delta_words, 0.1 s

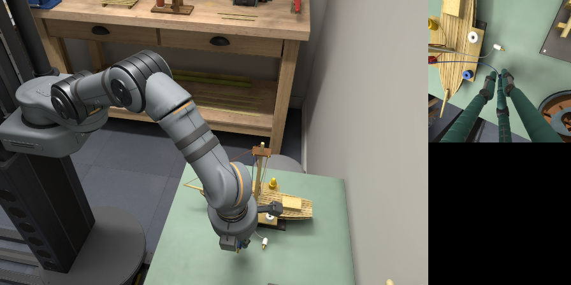R 63 747 464, 14 96 23, 74 5 -67, 15. Base. Camera 801, 0 67 74, 100 0 0

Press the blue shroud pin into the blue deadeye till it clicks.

R left 3 up 13 away 1 tipaway 8 cw 4 tipright 5 close 7 B500500500
